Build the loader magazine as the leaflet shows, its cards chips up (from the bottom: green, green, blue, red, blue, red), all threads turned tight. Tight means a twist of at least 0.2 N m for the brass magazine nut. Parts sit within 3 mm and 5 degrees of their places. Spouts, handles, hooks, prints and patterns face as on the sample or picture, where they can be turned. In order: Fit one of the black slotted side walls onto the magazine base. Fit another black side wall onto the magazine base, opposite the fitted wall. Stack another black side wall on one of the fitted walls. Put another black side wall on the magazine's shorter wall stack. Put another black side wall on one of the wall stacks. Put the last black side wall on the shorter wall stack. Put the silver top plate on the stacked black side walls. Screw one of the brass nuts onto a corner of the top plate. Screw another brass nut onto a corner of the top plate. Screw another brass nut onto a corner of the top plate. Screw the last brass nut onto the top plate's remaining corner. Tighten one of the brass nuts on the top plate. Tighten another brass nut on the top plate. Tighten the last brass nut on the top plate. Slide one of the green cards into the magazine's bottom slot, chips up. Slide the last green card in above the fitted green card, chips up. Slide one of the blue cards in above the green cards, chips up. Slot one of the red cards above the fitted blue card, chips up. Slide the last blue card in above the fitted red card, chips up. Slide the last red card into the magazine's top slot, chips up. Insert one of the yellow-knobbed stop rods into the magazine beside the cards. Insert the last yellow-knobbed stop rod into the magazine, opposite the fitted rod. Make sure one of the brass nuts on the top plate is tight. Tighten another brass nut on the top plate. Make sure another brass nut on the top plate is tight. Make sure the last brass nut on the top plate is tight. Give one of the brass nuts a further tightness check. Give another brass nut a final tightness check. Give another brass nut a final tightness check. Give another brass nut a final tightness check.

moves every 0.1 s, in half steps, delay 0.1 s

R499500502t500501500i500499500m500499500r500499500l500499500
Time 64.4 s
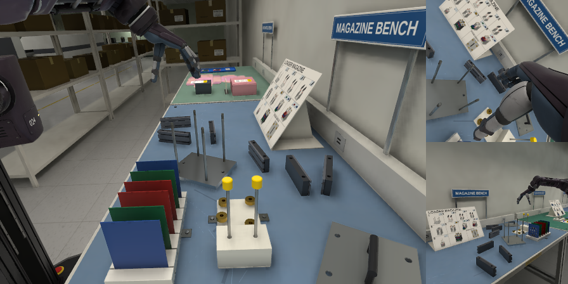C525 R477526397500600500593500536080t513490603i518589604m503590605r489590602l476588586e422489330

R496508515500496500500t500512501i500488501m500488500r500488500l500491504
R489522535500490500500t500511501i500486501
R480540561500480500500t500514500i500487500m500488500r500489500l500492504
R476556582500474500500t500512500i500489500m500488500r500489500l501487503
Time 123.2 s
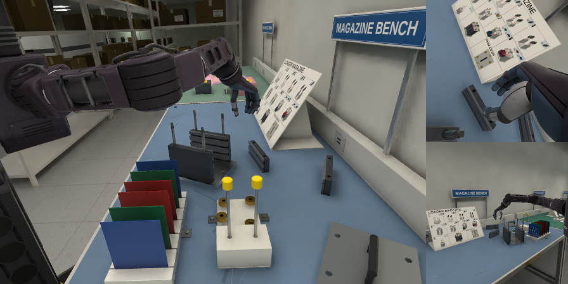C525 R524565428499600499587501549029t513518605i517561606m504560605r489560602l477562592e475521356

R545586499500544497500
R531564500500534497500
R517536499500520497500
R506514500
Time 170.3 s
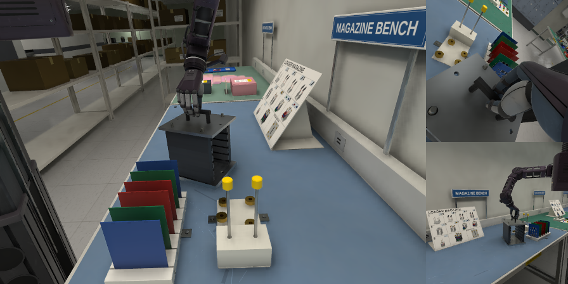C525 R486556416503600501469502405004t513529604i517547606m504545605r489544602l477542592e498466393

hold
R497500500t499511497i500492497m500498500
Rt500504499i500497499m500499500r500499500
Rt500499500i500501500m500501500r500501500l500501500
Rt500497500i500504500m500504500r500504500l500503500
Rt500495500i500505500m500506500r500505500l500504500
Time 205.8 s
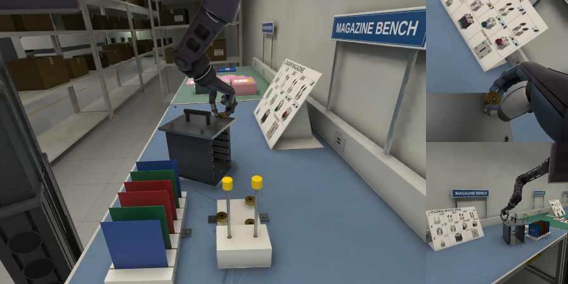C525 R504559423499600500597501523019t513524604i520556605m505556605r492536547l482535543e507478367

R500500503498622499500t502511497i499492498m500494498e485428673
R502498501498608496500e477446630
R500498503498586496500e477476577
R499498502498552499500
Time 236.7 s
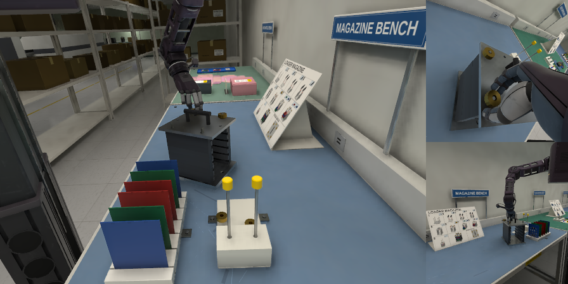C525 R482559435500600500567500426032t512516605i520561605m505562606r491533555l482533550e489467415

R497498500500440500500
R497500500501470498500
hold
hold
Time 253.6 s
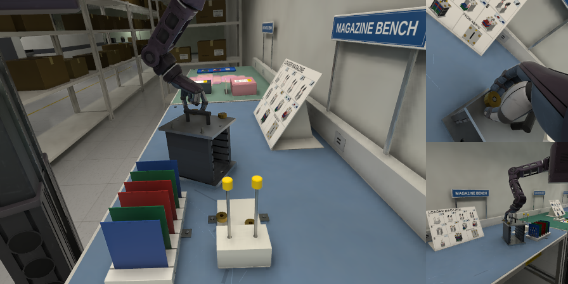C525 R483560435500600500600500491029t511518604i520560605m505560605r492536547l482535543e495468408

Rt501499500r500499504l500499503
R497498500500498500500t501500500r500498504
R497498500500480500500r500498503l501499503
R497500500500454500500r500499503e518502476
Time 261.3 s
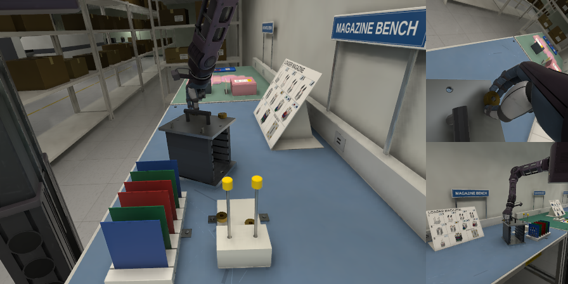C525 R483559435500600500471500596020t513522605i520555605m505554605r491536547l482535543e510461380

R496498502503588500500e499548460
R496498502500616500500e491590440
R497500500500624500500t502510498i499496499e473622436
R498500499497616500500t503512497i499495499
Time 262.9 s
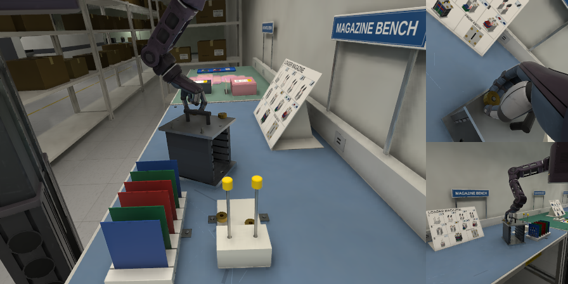C525 R483559435500600500600500492020t512522605i520555605m505554605r491536547l482535543e495468408

Ri499495499
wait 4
Rt501504499i499498499m500498499
Rt500501500i500501500m500499500
Rt500498500i500502500m500502500
Rt500496500i500504500m500504500
Rt500493500i500507500m500510500r500500501l500500501
Rt500495500r500498505l500499504
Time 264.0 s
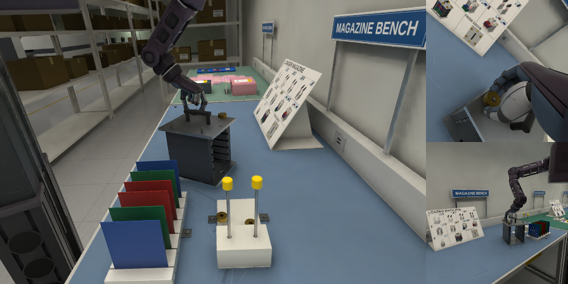C525 R483559435500600500600500493027t512518604i520558605m505557606r491536547l482535543e495468408

Rt500498500m500505499r500499504
hold
R497494500500492500500m500499500r500500502l501498503
R497484500500476500500l501499503
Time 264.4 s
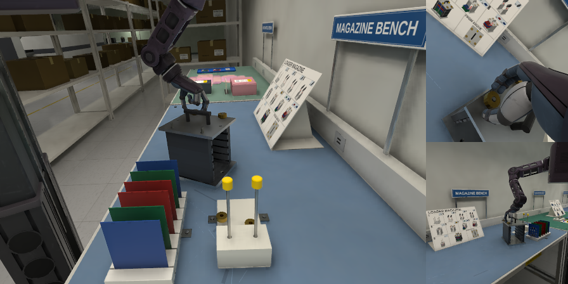C525 R483559435500600500600500493036t512515604i520563605m505564605r492535551l482534546e495467408

R498468499500454500500r500500502e525476474
R498454496500430500500r500500502e544472445
R496446481500416500500l500500501e558476413
R493440462500408500500r500500502e560474391
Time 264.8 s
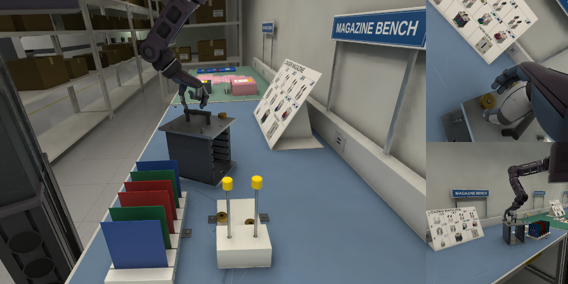C525 R482553435500600500596500526035t512515604i520563605m505563605r492534554l482533549e502463400

R487440434500408500500e561468366
R484440411500408500500e554466336
R481444392500410500500e540464306
R480450384500412500500e515466280
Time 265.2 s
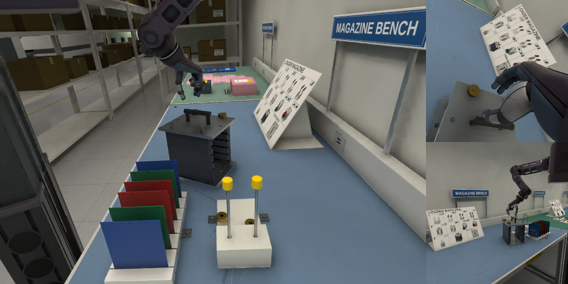C525 R481542422501600500565500576035t512515604i520563605m505563605r492534555l482532550e512456371

R483464386500412500500e481476265
R491486393499414502500e451488270
R500506411499422502500e438498317
R506520434500436503500e446504378
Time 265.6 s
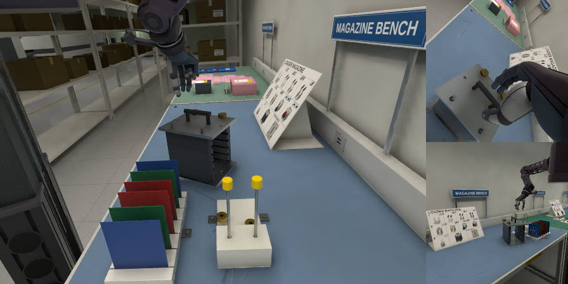C525 R478536401501600499514500599035t512515604i520563605m505563605r492534555l482532550e506453330

R510526454500450503500e465502433
R513530463499458502500e480500465
R514530465498460499500e487500478
R514534468500462500500e493504489
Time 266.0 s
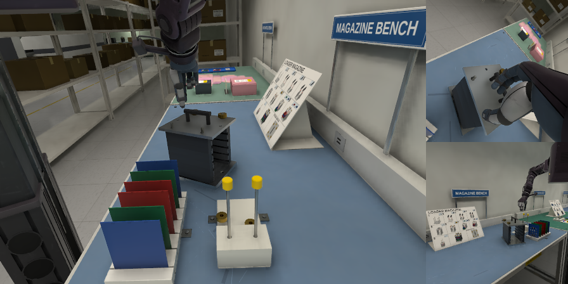C525 R480541391500600500481500598035t512515604i520563605m505563605r492534555l482532550e501454320

R515534470500466500500e497510497
R515538473500468500500e504512508
R515538476500468497500e502518507
R514540478500466497500
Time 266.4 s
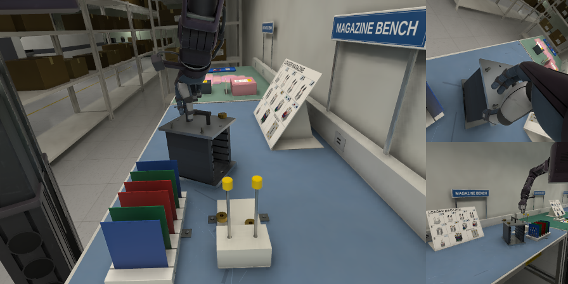C525 R483548385500600500460500592035t512515604i520563605m505563605r492534555l482532550e501456321

R519548471498456499500
R526570454499440502500
R536590439500424500500
R540600434502416501500
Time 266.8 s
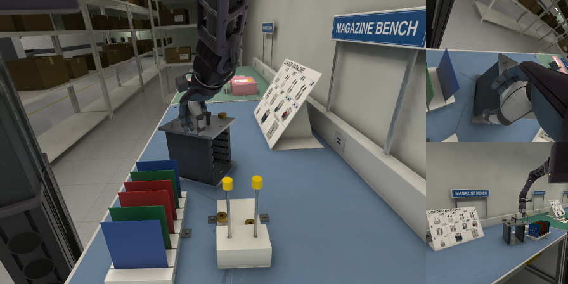C525 R488559378500600499433501574035t512515604i520563605m505563605r492534555l482532550e500467321

R541600435501414498500
R540598437500416500500
R536592439500422497500
R531578448500434497500
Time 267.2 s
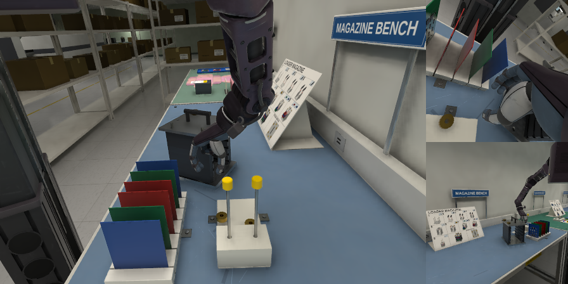C525 R496578365499600500404499529035t512515604i520563605m505563605r492534555l482532550e500481332

R522556461500452497500
R512530479498472499500
hold
hold
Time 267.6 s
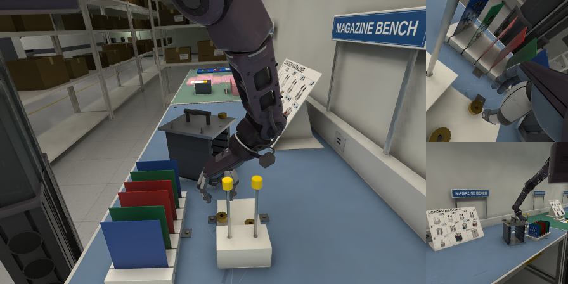C525 R500587359499600501400499502035t512515604i520563605m505563605r492534555l482532550e500487338

hold
R500514503500500497500
R500528503
R500546503e486540535
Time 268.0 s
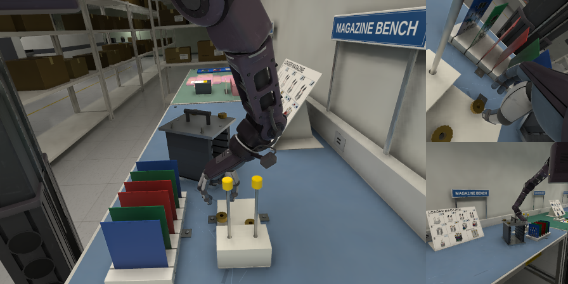C525 R500589359500600500400500501035t512515604i520563605m505563605r492534555l482532550e499489340

R502552501
R499550502
R496538502
R497522500
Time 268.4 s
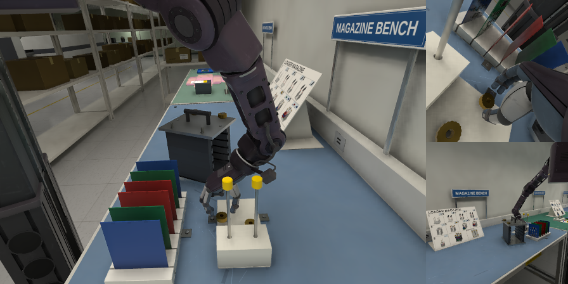C525 R500598359500600500400500501035t512515604i520563605m505563605r492534555l482532550e495498347

hold
hold
hold
hold
Rm501501500
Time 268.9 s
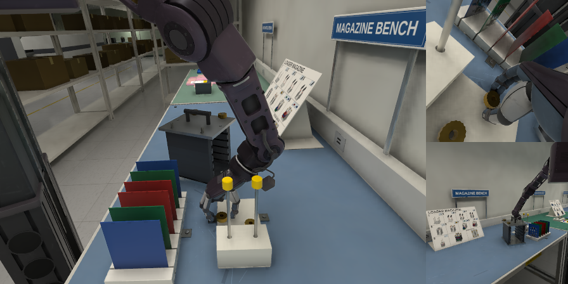C525 R500600359501600500400501501035t512515604i520563605m505563605r492534555l482532550e494499348

R500500500
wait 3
Rt500505500i500495500m500495500
hold
Rt500505500m500495500
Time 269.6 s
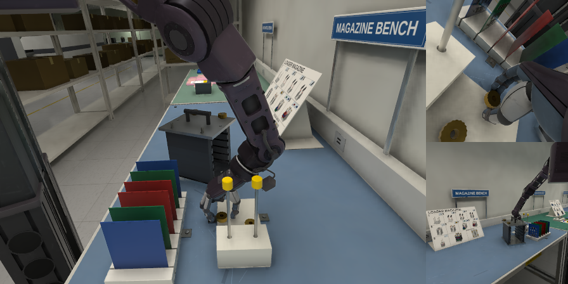C525 R500600359501600500400501501031t512517604i520561605m506562605r492534555l482532550e494499348

Rt500504500i500496500m500495500
R499500502t500504500i500496500m500495500
Rt500504500i500496500m500495500
Rt501500500i500499500m500499500
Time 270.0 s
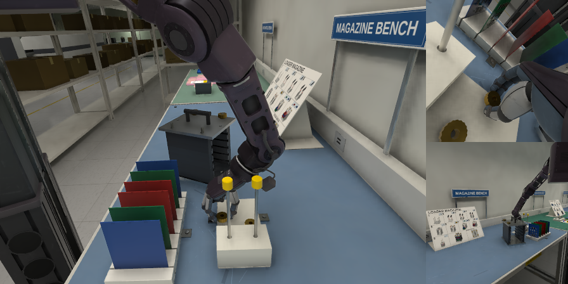C525 R500600359501600500400501501022t512521605i520556605m506556605r492534555l482532550e494499348

Rt501508498i499497499m499497498r500500499
Rt502517495i499494498m499493497r500500498l500500498
Rt502522493i499491497m499491496l501500498
Rt501520493r500500498
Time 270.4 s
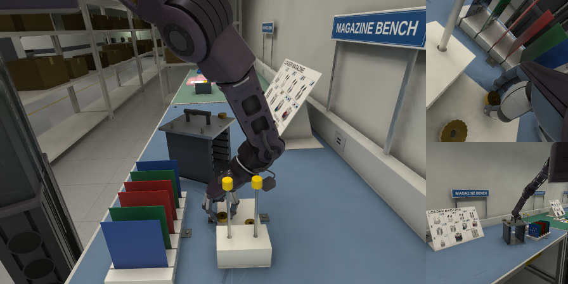C525 R500600359501600500400501501019t513523604i520556605m505555605r492534554l482532549e494499348

Ri499490497m500490496r500500498l501501498
Rr500500498
Rr500500498l500500498
hold
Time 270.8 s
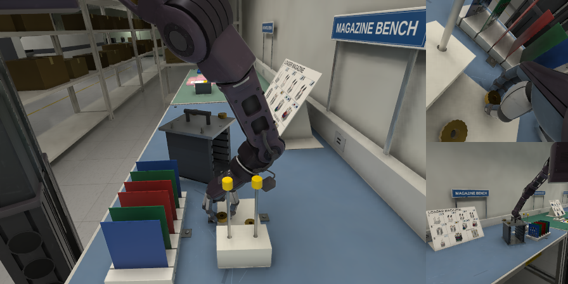C525 R500600359501600500400501501019t513524604i520556605m505555605r492534552l483533547e494499348

R499496502t501519494r500500498l500500498
R499478502
R499454502498502499500
R498424499500516500500r500501498l500501499
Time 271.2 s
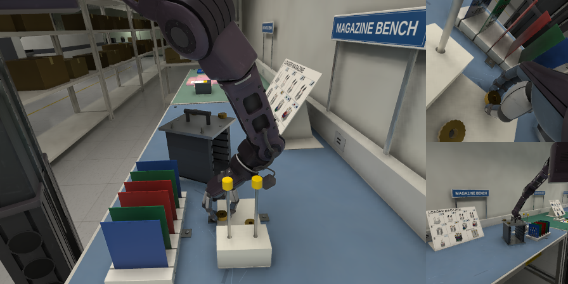C525 R500597359501600500400501502019t512524604i520555605m505555605r492534550l482533544e496495345

R497406500500534500500e529412422
R497402500500562500500e512412408
R496410502500584500500e493422403
R497418500502598501500i498490497r500501499l500501499e474432397
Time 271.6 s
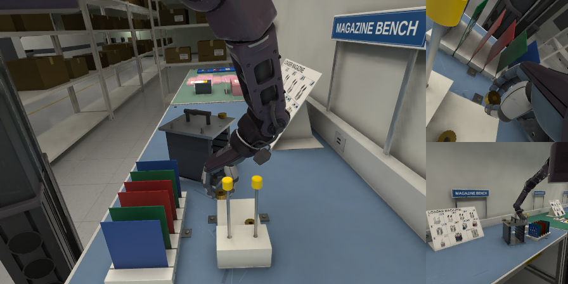C525 R500580359502600499406502535019t512524604i520555605m505555605r492535548l482534544e499480329

R499420502502604501500e463434401
R499424502502604501500e454438406
R497424503502604501500e447440414
R497426503503604500500e441440418
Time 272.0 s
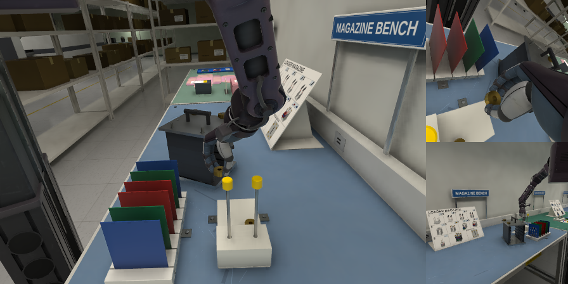C525 R500565359501600499449501586019t512524604i520555605m505555605r492536547l482535543e491467311

R497430500501598498500
R499446502500576500500
R497464503502552501500
R499476504502536501500
